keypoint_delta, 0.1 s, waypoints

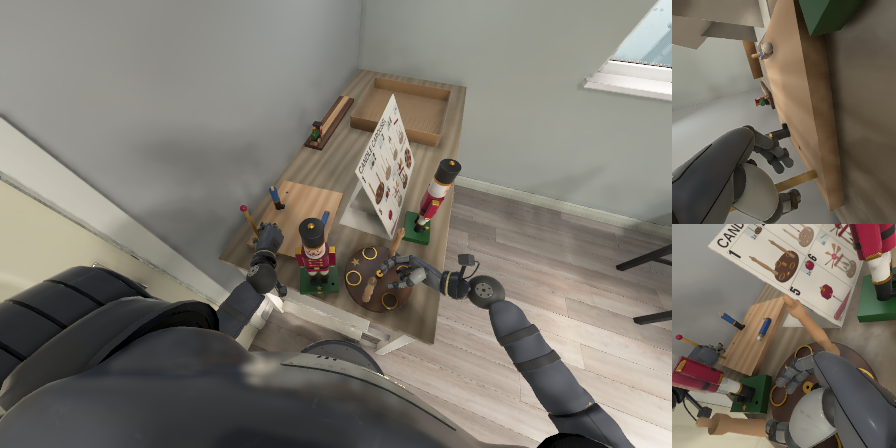R 140 585 222, -93 33 -17, -5 35 94, 40, tips 15 19 124, 24 75 126, 6 74 126, -10 40 66, -21 39 60. L -245 630 377, -70 47 55, -62 0 -79, 27, tips 15 -26 125, 24 -67 126, 6 -68 125, -10 -40 66, -22 -39 60. Base. Head 17 56. Camera 696, 0 83 56, 100 0 0

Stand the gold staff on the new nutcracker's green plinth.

R501500500500498495499501503t500500500i500500500m500500500r500500500l500500500 L492505506507500509493500491t500494500i500507500m500505500r500500500l500500499 B500500500 E498498
